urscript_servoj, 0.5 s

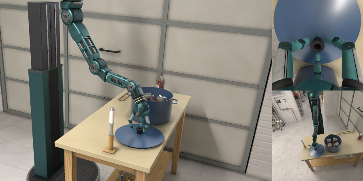R joints 13 31 52 -11 -44 -162, 591 -135 61, 0 0 -100, -90 43 0, 53, tips 0 -35 153, 30 17 152, -30 17 152. Torso joints 762. Base. Camera 958 -1524 793, -26 91 -33, 95 30 7
servoj([0.2295, 0.5372, 0.8995, -0.2002, -0.7617, -2.8273])
rq_move(163)
set_thumb([0.000, -0.035, 0.153])
set_index([0.030, 0.017, 0.152])
set_middle([-0.030, 0.017, 0.152])
set_torso([0.762])
set_base([0.000, 0.000, 0.0000])

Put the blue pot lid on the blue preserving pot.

servoj([0.2307, 0.5664, 0.7737, -0.2136, -0.6655, -2.8109])
set_thumb([0.000, -0.035, 0.152])
set_index([0.031, 0.018, 0.152])
set_middle([-0.030, 0.018, 0.152])
set_base([0.000, 0.000, 0.0003])
